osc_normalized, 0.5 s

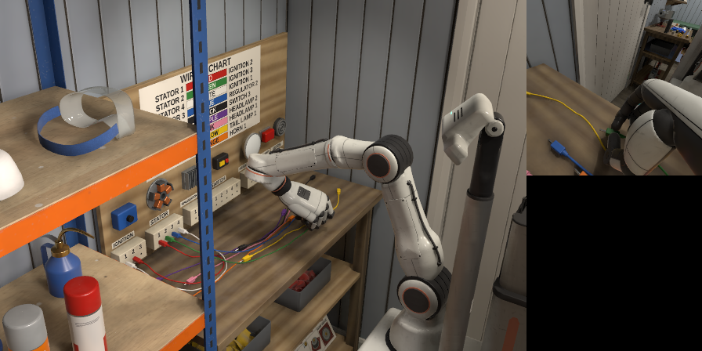R 498 -190 22, 12 -41 -90, -96 -27 0, 0, tips 23 53 154, 26 80 157, 9 64 89, -14 61 80, -31 59 72. Base. Camera -291 1284 1011, 50 -74 -45, -83 -56 1

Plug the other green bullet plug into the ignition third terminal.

[-0.216, 0.365, 0.189, 0.014, -0.024, 0.156, 1.00, 0.006, 0.010, -0.005, 0.006, -0.011, -0.009, 0.000, 0.000, 0.000, 0.000, 0.000, 0.000, 0.000, 0.000, 0.000, 0.000, 0.000, 0.000]
